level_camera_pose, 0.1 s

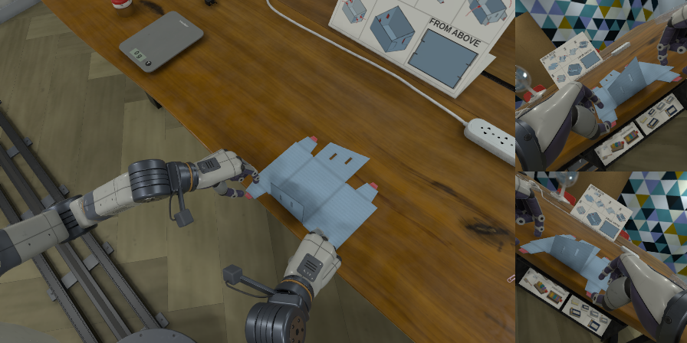R 41 718 215, 9 91 40, 58 -38 72, 17, tips 15 24 124, 15 70 125, 6 43 74, -10 40 66, -21 39 60. L -88 717 358, 40 91 6, -78 38 -50, 17, tips 15 -24 124, 15 -69 125, 6 -43 75, -10 -40 66, -21 -39 60. Camera 758, -8 87 48, 100 9 0
R510680304509591540558462572017t500500500i500500500m500500500r500500500l500500500 L478679340540591506422538450017t500500500i500500500m500500500r500500500l500500500

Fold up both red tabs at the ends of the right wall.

R510681304509592539558464573017m500500499 L478681339539592504421536450017m501500500l500501500
